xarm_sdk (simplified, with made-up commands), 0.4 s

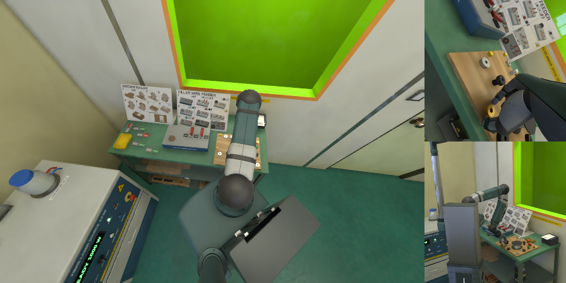R 278 -239 877, -12 -23 -97, 88 -48 0, 19, tips 15 23 124, 15 70 126, 7 43 75. Base. Head -35 56. Camera -1 132 1797, 46 -32 -83, -57 -82 0
arm.set_servo_cartesian([277.8, -238.7, 877.5, -180.0, 15.0, 61.4])
arm.set_gripper_position(165)
arm.move_thumb(15.0, 23.3, 124.0)
arm.move_index(15.3, 70.4, 125.8)
arm.move_middle(6.6, 43.3, 74.6)
base.move(0.0, 0.0, 0.0)
head.move(-34.9, 55.9)

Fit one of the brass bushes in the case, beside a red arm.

arm.set_servo_cartesian([277.5, -238.3, 876.1, -180.0, 15.2, 61.3])
arm.set_gripper_position(109)
arm.move_thumb(15.0, 27.3, 124.0)
arm.move_index(15.1, 64.5, 125.2)
arm.move_middle(6.5, 44.1, 74.2)
